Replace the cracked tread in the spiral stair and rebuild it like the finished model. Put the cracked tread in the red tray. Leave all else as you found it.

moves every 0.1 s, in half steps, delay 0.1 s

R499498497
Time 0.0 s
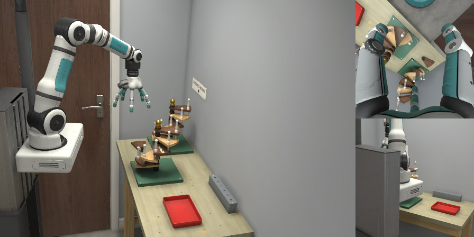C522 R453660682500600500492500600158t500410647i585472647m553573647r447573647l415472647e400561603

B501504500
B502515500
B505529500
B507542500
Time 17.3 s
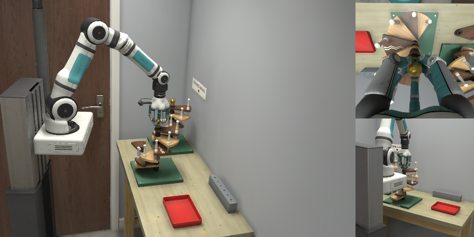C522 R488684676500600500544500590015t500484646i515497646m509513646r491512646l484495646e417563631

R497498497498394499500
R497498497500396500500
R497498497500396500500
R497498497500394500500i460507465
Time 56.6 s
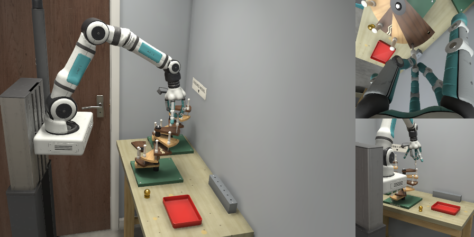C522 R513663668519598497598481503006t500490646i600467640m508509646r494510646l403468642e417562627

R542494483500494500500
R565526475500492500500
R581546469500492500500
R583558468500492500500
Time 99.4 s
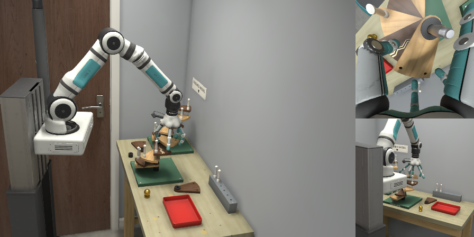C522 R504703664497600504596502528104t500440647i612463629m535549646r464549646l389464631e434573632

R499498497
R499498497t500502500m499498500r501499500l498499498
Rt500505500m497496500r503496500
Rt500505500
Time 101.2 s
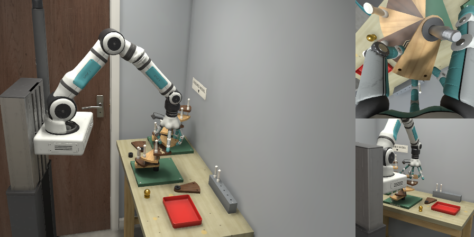C522 R503703664497600504596502528076t500455646i606465635m528539646r473537646l397466637e434573632

Ri494502505r511485495l502501501
Ri494502504
hold
R498492499497500497500
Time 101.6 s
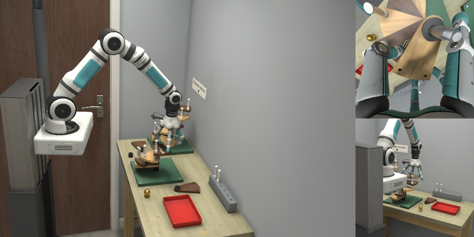C522 R503703664497600504596502528076t500455646i599468640m528538646r473537646l403469642e434573632

R496486498494500493500i496501502m487484495l497499498
R496474498i495502503
R496464498
R496450498498500499500i496502502m488484495r513486495
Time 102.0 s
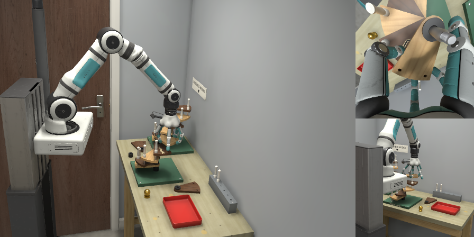C522 R503699664500600501596500529076t500455646i595469643m528539646r472537646l403469642e431571632

R496442498
R498436499
R498438499i497501501
R499446497
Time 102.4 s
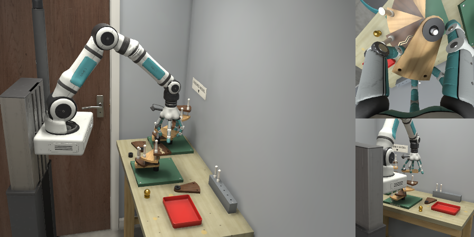C522 R503687664501600500596500529076t500455646i591471644m528539646r473537646l403469642e425567629

R497458497
R497476497
R499490497
hold
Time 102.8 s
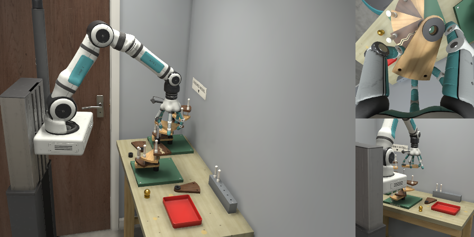C522 R503680664500600500596500529076t500455646i589471645m528539646r473537646l403469642e423565628

hold
R500480500
R504466502500498500500
R512470507500494500500
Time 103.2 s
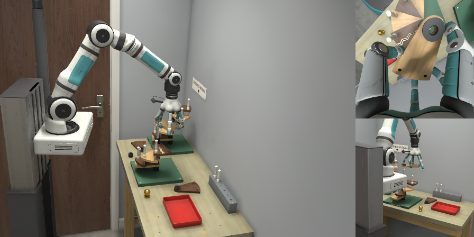C522 R504678664500600500596500529076t500455646i589471645m528539646r473537646l403469642e422565628

R526492515502494501500
R543530527502494501500
R555564534500492500500
R560582538500492500500
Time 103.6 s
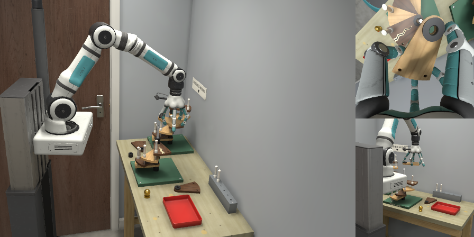C522 R511680669499600500594500533076t500455646i589471645m528539646r473537646l403469642e431571633

R560586538501492498500
R558586538501492498500
R558586538501492498500
R559586536501492498500r514487495
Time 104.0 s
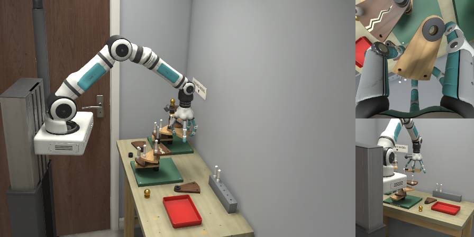C522 R524699678499600500592501539076t500455646i589471645m528539646r473537646l403469642e446588641

R555588534503492499500
R547592529503494499500
R539596525502494496500
R531598520502492496500
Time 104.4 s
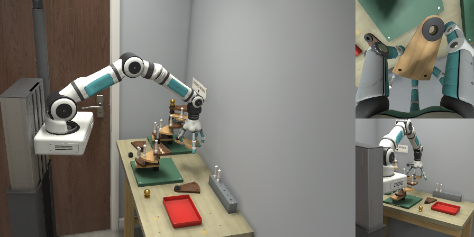C522 R537722686499600500590501544076t500455646i589471645m529539646r473538646l403469642e457608647

R526600515501492498500
R519602510501492498500
R510600507501492498500
R503584503
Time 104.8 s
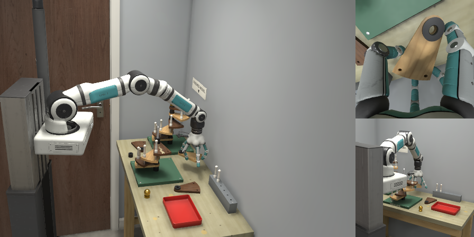C522 R541742688499600500587500549076t500455646i589471645m529539646r474538646l403469642e462629649

R500564500
R499542497t500520494m486484495r513486495
R499526497
R499510497
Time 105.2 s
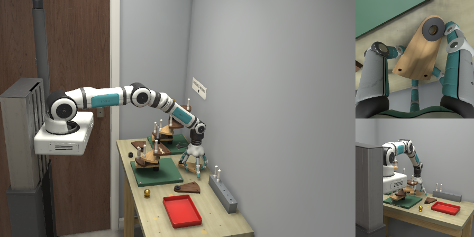C522 R541755689500600500587500550076t500455646i589471645m529539646r473538646l403469642e463639650

hold
R496502498500498500500
hold
hold
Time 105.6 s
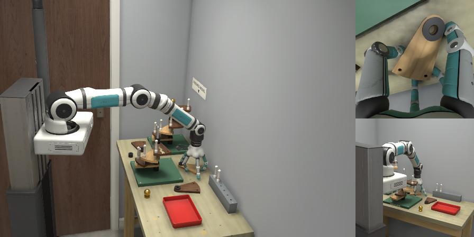C522 R542755689500600500586499551076t500455646i589471645m528539646r473537646l403469642e463639650

R497500497t500515496m489488497r510490497
Rt500505499m496496499r503497499l499500500
R497498497t500499500m500501500r500501500
hold
Rt500499500m500501500r500501500
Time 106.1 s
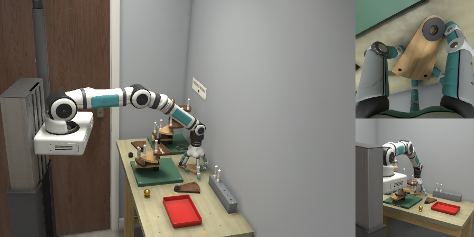C522 R542755689500600500586500551079t500454646i589471645m529540647r472538646l403469642e463639650

Rl501500501
Rt500497500i502499499m502502500r498502500l500500501
Rt500492500i509497495m504505500r496506500l495498496
Rt500491500i516495491m504506500r495506500l490497492
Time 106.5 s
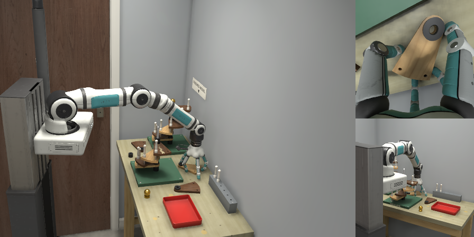C522 R541755689500600500586500551082t500452646i590471645m530541646r472539646l402468641e463639650

Rt500495500i516495490m504506500r495506500l492497493
R498490499t500499500i513495490l492497494
R498470499t500501500i509497493m502503500r498503500l488496490
R498442499t500503500i506498494m498498500r502498500
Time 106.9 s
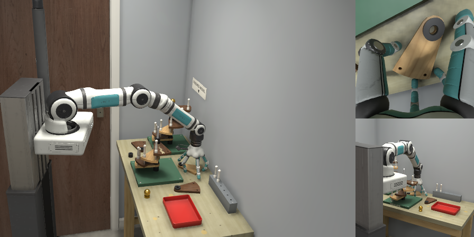C522 R541754689500600500586500551097t500445646i608465633m534547646r467546646l396466637e463637650

R497416497500496500500t500506500m495494500r505494500
R495398496500492500500t500509500m493491500r507491500
R489392495500490500500t500510500m493490500r507490500
R479392493499490502500t500511500m493490500r507490500
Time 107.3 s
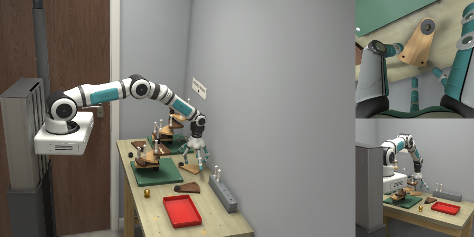C522 R541736689501600501584499554081t500453647i612464629m529541647r472539646l387463629e460620649

R469396491499490502500t500511500i501500500m493490500r507491500
R461398490500490500500t500511500m493490500r507491500
R453402487500490500500t500505500m494491500r506492500
R445406485499490502500t500505500m497496500r502496500
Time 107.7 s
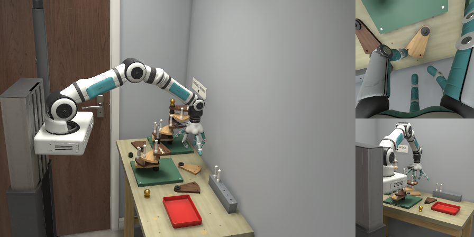C522 R534714687501600501580499560053t500467647i613463628m521529647r480528646l387463629e453599646

R436410482499490502500t500501500m500499500r500499500
R430412481499490502500t500508497i497501502m497495498r503495498l501500501
R425416481499490502500t500501500i499500500m499498500r501499500l500500499
R419424481499490502500t500506498i499500501m496495498r503496498l501500501
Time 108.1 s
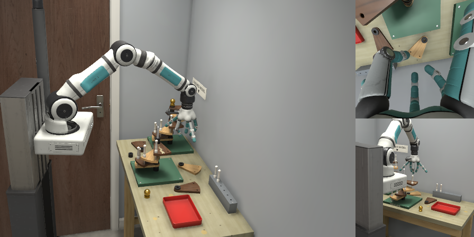C522 R521695684500600500575500566042t500472645i611464630m518524646r483524646l387463629e440581641

R414434478500490500500t500497502i502499499m501501501r499501501l499500499
R408442476500490500500t500498501m501501501l497499497
R404450474499490502500m501502501l498499498
R410462477499490502500
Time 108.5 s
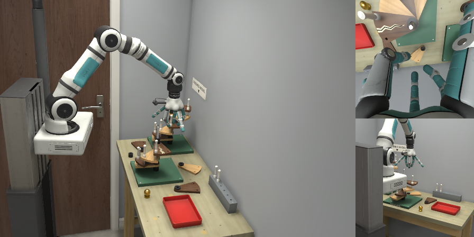C522 R502682680501600500570499572043t500471646i613463629m518524646r482524646l389464630e423567634

R428480480499490502500
R450506485
R475542493499496502500
R490572498
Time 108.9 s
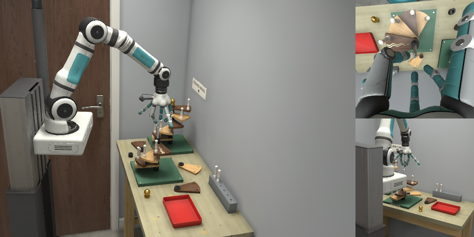C522 R488680676500600500566500575043t500470646i612464630m518524647r482524646l387463629e416563631

R499586497
R499582497
R497568497
R497552497
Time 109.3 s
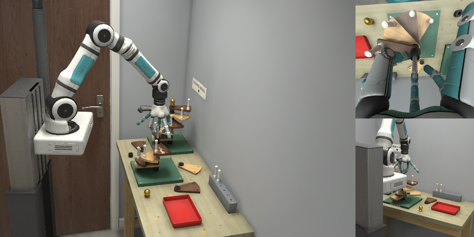C522 R488700676500600500565501576043t500470646i612464630m517524647r482524647l387463629e424568636

R497540497
R499530497
hold
R498502499
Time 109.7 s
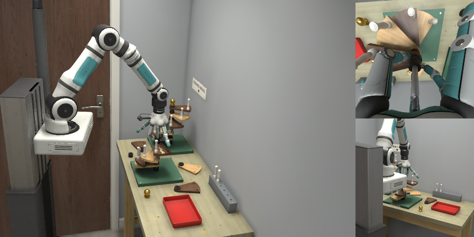C522 R488707676500600500565500576043t500470646i612464630m517524647r482524647l387463629e428571638

Rt500501500m499499500r501499500
R497498497t500504500m497496500r503497500
Rt500505500r503496500
Rt500505500m497496500r503496500
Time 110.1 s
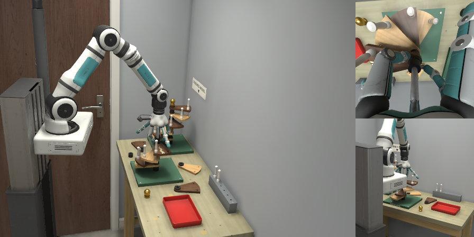C522 R488707676500600500565500576039t500473646i612464630m516522647r484522647l387463629e428571638

Rt500505500m497496500r503496500
Rt500505500m497496500r503496500
Rt500505500m497496500r503496500
Rt500505500m497495500r503496500
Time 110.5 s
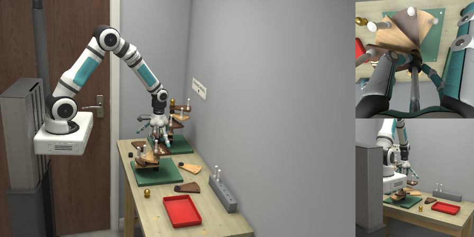C522 R488707676500600500565500576027t500479646i612464630m513518647r487518647l387463629e428571638

Rt500505500m497495500r500499500
Rt500506497m496495497r504495497l501501501
Rt500513492i497501502m492490493r508489493l503501503
Rt500514491i494502505m492489491r509488492l507502506
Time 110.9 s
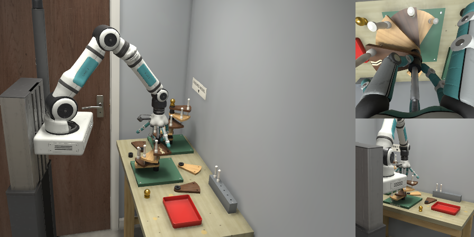C522 R488707676500600500565500576022t500482646i611464631m511516647r488516647l388464630e428571638

Rt500515492i492502506m491488492r509487493l506502505
Ri495502504l506502505
Ri498501502r509488493l506502505
Rl506502505
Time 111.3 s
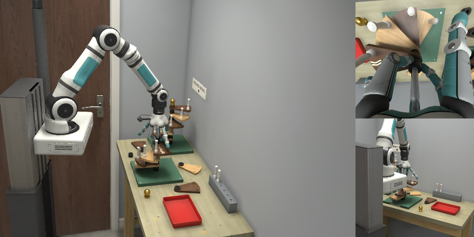C522 R488707676500600500565500576021t500483646i600468640m511515647r488516647l395466636e428571638

hold
R498496499i499500500
R498480499
R498460499i498501501m490489493
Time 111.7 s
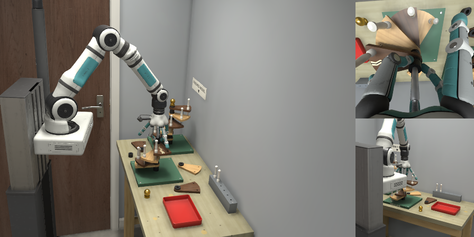C522 R488706676500600500565500576021t500483646i599468640m511515647r488516647l400467640e427570638

R497438497t500516491i495502503m490488492r510487492
R497426497i494502503
R499422497
R499424497t500515491i496501502
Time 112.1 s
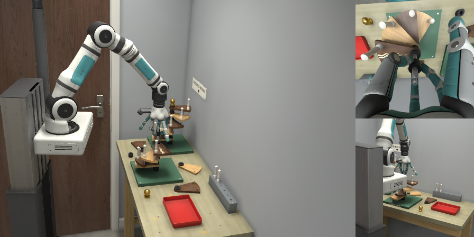C522 R488693676500600500565500576021t500483646i594470643m511515647r488516647l400467640e420565633

R498432499i496501502m489488492
R498444499
R499466497
R499486497
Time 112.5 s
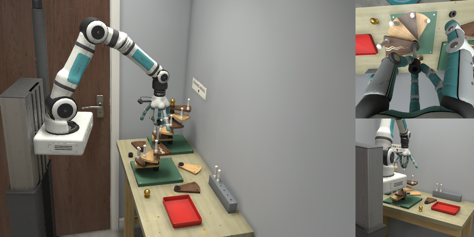C522 R488680676500600500565500576021t500483646i590471645m511515647r488516647l400467640e415562630

hold
hold
R498480495500502500500
R498464490500504500500
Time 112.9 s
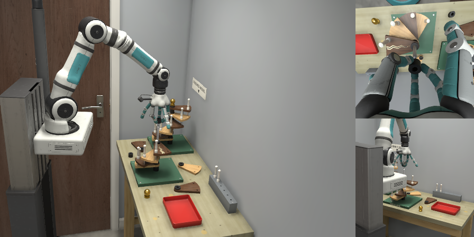C522 R488678676500600500565500576021t500483646i590471645m511515647r488516647l400467640e414562630

R496462474500508500500
R494476454500510500500
R495502430501512498500
R494530413500512500500
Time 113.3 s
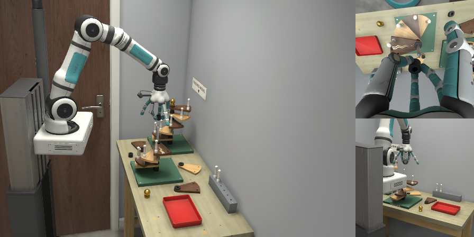C522 R487674667500600500570500571021t500483646i590471645m511515647r488516647l400467640e410559625

R491546405500512500500
R491552403498512499500
R491554405498512499500t500517490m487487490r512486490
R492556407498512499500t500519489m486485489r513484489
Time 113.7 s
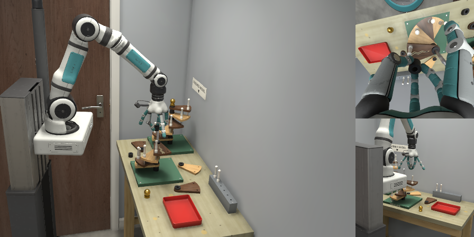C522 R486683650500600500576500565021t500483646i590471645m511515647r488516647l400467640e411559620

R492560407498512499500t500520488m486485488r513484488
R493562410498512499500
R492564412498512499500t500519488
R493566414499512497500
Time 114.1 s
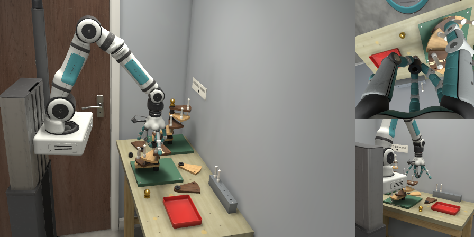C522 R485697630500600499581500558021t500483646i590471645m511515647r489516647l400467640e417561617

R493570414499512497500
R492572416498512499500
R491574418498512499500
R492574421498512499500
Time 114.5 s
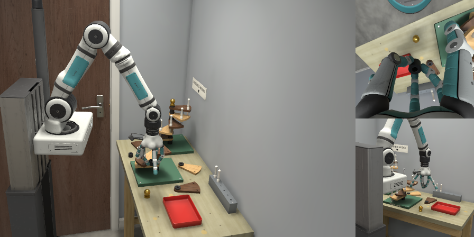C522 R484712613501600499586500551021t500483646i590471645m511515647r489516647l400467640e428566611

R492576423498512499500
R494576423498512499500
R492578427498512499500
R494580432498512499500
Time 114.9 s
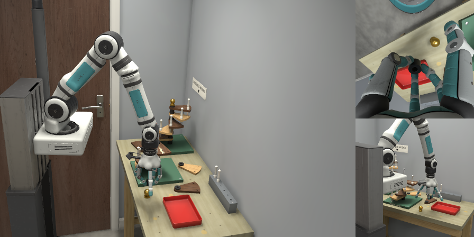C522 R483729596500600498590500543021t500483646i590471645m511515647r489516647l400467640e441576602

R496584448499512497500
R495584465501512498500
R496574483500508500500
R498558495498504499500
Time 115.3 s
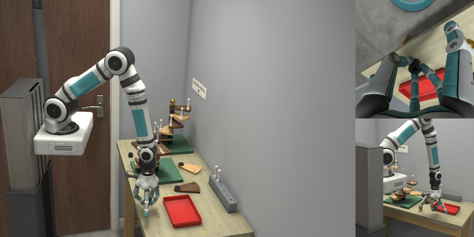C522 R482748586501600499594500535021t500483646i590471645m511515647r489516647l400467640e452589594

R497538501
R497524501
hold
R498502499
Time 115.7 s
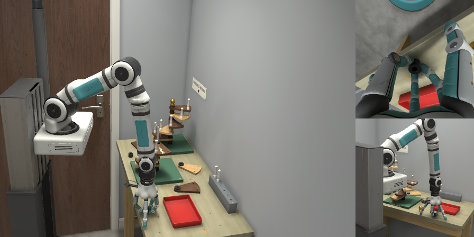C522 R482755586501600498594500534020t500483646i590471645m511515646r489515647l400467640e456594593

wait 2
R498500499t500510495m493493495r507492495
Rt500501500m500499500r500499500
Rt500499500m500501500r500501500
R498500499m500501500
Rt500499499r500500499
Rm500501500r499501500
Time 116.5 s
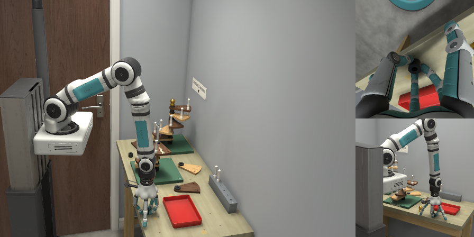C522 R482755586501600498594500534025t500480646i590471645m512516646r487517647l400467640e456594593

Rt500495500i502500499m503504500r497504500l499500499
Rt500491500i512496493m505508500r495507500l493498495
Rt500490500i513496492m506509500r495507500l490497492
R500494500t500492501i513496492m505508501r496506500
R500474500t500495501i511496491r499501500l493498494
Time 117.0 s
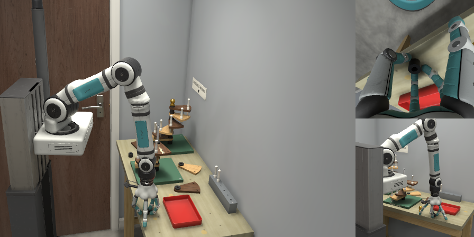C522 R482755586501600498594500534041t500471646i600468639m516523646r483523646l393465635e456594593

R498450504500498500500t500503500i511496491m498498500r502497500l495498495
R499426517503488499500t500509500m495493500r504494500
R501410533504478495500t500505500m494491500r503496500
R502406551504474495500t500504500m498496500r503496500l499500499
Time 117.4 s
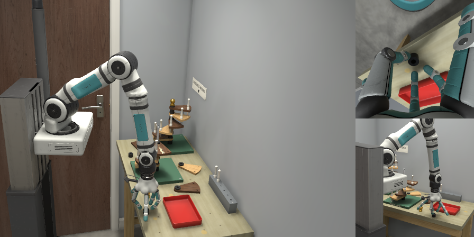C522 R482743589502600499592499539035t500475647i613463629m515521647r485521647l388463630e447582597

R503408564504474495500t500502500m499498500r502499500
R505410570506472496500t500508497i498501502m497496497r504495497l502501502
R504412567505472498500t500501500i499500500m499499500r501499500l499500500
R504412567505472498500t500502499i499500501m498498499r501498499l500500501
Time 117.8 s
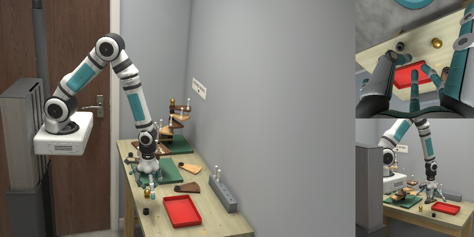C522 R483724603506600503582494557024t500480645i612463630m512517645r488517645l388464630e433569606

R505414570508472497500t500508496i496501503m495493497r505493497l504501503
R505418574508472497500t500499500i501500500m501500500r500501500l501500500
R506422579507474499500t500505498i498501502m497496498r503496498l501500500
R508428584507474499500t500495503i503499498m502504502r498503502l495499495
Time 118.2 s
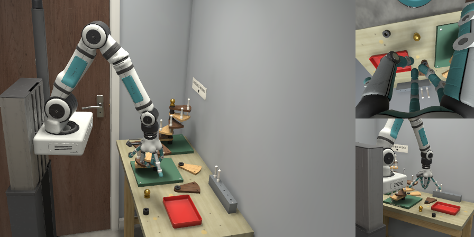C522 R485706618507599508568490572019t500483644i611464631m510514645r490514644l392465634e418561612

R509432586507472499500t500501500i499500500m499499500r501499500l496499496
R507436590507472499500t500506497i497501503m496495497r504495497l499500499
R507442590509472499500t500497502i502499498m502502502r498502502l498499498
R506454579509476499500t500495503i504499496
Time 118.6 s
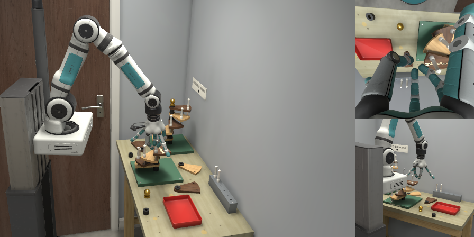C522 R487692638505599513552486584012t500486643i608465633m508512644r492512643l394466635e411558616

R506468563507480499500m504505503
R503494538505484498500
R501512518504488500500
R498512504i502499498
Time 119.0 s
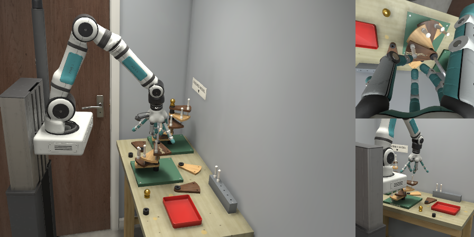C522 R488688651503598518539482590025t500480647i609464632m512517647r488516647l394465635e412559619

hold
R497500497
R497500497500498500500i504499496
hold
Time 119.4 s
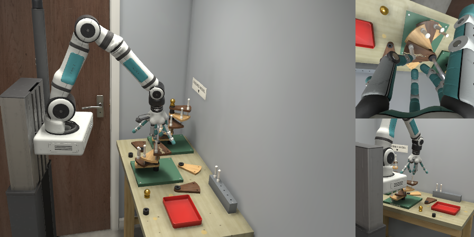C522 R488689651503598519538481591025t500480647i609464632m512517647r488516647l394465635e413559619

R499498497
R499502497i503499498
R499520497
R499538497i503499497
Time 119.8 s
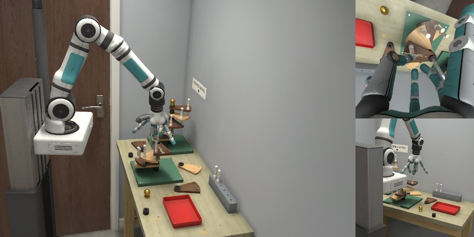C522 R488690651503598519537482591025t500480647i611464631m512517647r488516647l394465635e414560619

R499544497
R499540497
R496522498
R496506498
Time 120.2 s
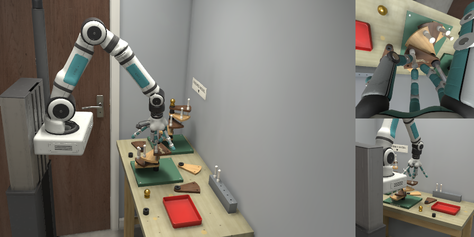C522 R488699651503598519537482591025t500480647i613463629m512517647r488516647l394465635e420562621

hold
Rt500502500m498498500r502498500l494498494
Rt500505500m497495500r503496500
Rt500505500m497495500r503495500
